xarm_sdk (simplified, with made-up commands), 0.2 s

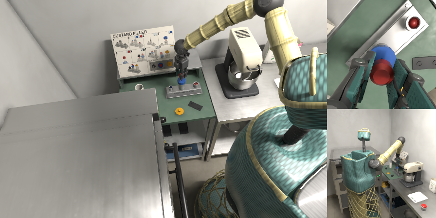R 788 -107 189, 1 0 -100, -100 -2 -1, 30. Base. Camera 18 475 1213, 49 -26 -83, -57 -82 -8
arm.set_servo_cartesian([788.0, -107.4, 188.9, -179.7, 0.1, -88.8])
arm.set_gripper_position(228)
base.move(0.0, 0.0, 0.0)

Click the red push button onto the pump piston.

arm.set_servo_cartesian([786.9, -107.1, 181.7, -179.6, 0.1, -88.8])
arm.set_gripper_position(158)
base.move(-0.2, 0.0, 0.0)
